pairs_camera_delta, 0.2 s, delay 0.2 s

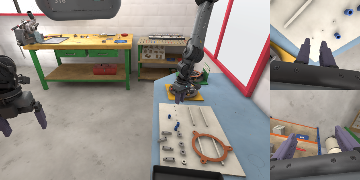R -358 124 487, 1 86 52, 95 -16 25, 94. L 263 64 877, 1 86 52, -85 28 -45, 26. Base. Camera 613, -1 -86 -52

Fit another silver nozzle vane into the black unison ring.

L: position x=-66 y=+55 z=-86 rotation rx=-0.4 ry=-26.6 rz=-15.8 | base forward=+0 left=+0 turn_left=+0.0
